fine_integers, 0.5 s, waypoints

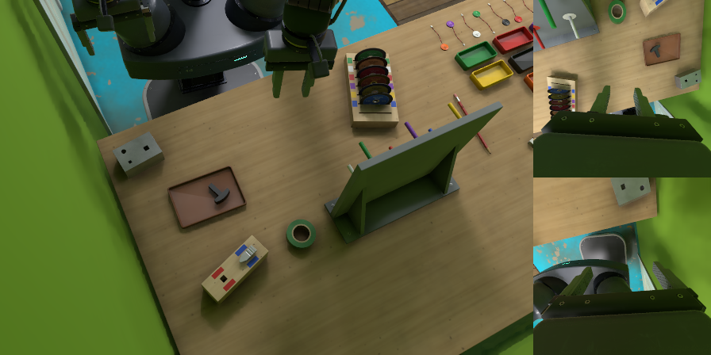R 252 -212 204, 0 0 -100, 0 -100 0, 110. L 489 59 257, 9 -8 -99, -21 -98 5, 42. Camera 907 -165 946, -36 17 -92, 32 95 5
25189,-21155,20382,-31412,-26,-23,11000,48912,5865,25716,30551,-3273,1509,4237

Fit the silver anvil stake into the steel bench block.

23232,-21137,20315,-31414,-10,20,11000,56377,1356,21707,28594,-7628,3827,3917
